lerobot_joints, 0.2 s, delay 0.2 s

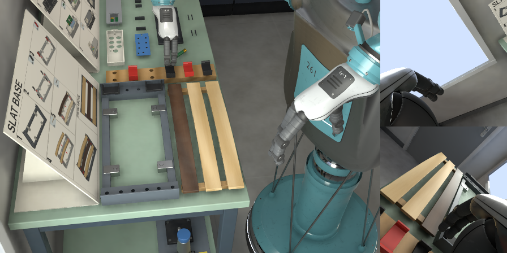R joints 73 94 -68 117 118 -59 -54, 393 -358 85, 0 0 -100, 38 92 0, 55, tips 15 12 124, 21 82 125, 4 82 125. L joints 118 53 -50 105 83 -115 46, 469 289 397, 0 0 -100, -100 0 0, 96, tips 15 12 123, 21 -106 124, 4 -106 125. Torso joints 228. Base. Camera 876 658 961, -33 -61 -72, -89 46 2
{"right_j1.pos": 72.8, "right_j2.pos": 93.9, "right_j3.pos": -67.9, "right_j4.pos": 116.7, "right_j5.pos": 118.1, "right_j6.pos": -58.6, "right_j7.pos": -54.2, "right_grip.pos": 57, "right_thumb_x.pos": 14.8, "right_thumb_y.pos": 11.7, "right_thumb_z.pos": 124.0, "right_index_x.pos": 21.2, "right_index_y.pos": 81.5, "right_index_z.pos": 125.2, "right_middle_x.pos": 3.6, "right_middle_y.pos": 81.6, "right_middle_z.pos": 125.0, "left_j1.pos": 118.1, "left_j2.pos": 52.7, "left_j3.pos": -50.3, "left_j4.pos": 104.5, "left_j5.pos": 83.3, "left_j6.pos": -115.2, "left_j7.pos": 46.1, "left_grip.pos": 100, "left_thumb_x.pos": 15.2, "left_thumb_y.pos": 12.0, "left_thumb_z.pos": 123.1, "left_index_x.pos": 21.2, "left_index_y.pos": -105.7, "left_index_z.pos": 124.2, "left_middle_x.pos": 4.1, "left_middle_y.pos": -106.2, "left_middle_z.pos": 125.3, "t1.pos": 228.2, "forward.pos": 0.0, "left.pos": 0.0, "turn_left.pos": 0.0}

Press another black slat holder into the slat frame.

{"right_j1.pos": 72.8, "right_j2.pos": 93.6, "right_j3.pos": -67.8, "right_j4.pos": 115.9, "right_j5.pos": 119.2, "right_j6.pos": -60.1, "right_j7.pos": -56.9, "right_grip.pos": 57, "right_thumb_x.pos": 15.6, "right_thumb_y.pos": 11.5, "right_thumb_z.pos": 124.0, "right_index_x.pos": 21.1, "right_index_y.pos": 82.1, "right_index_z.pos": 125.2, "right_middle_x.pos": 3.6, "right_middle_y.pos": 82.1, "right_middle_z.pos": 125.0, "left_j1.pos": 118.1, "left_j2.pos": 52.7, "left_j3.pos": -50.3, "left_j4.pos": 104.5, "left_j5.pos": 83.3, "left_j6.pos": -115.2, "left_j7.pos": 46.1, "left_grip.pos": 100, "left_thumb_x.pos": 15.2, "left_thumb_y.pos": 12.0, "left_thumb_z.pos": 123.1, "left_index_x.pos": 21.2, "left_index_y.pos": -105.7, "left_index_z.pos": 124.2, "left_middle_x.pos": 4.1, "left_middle_y.pos": -106.2, "left_middle_z.pos": 125.3, "t1.pos": 228.3, "forward.pos": -0.1, "left.pos": -0.1, "turn_left.pos": 0.0}
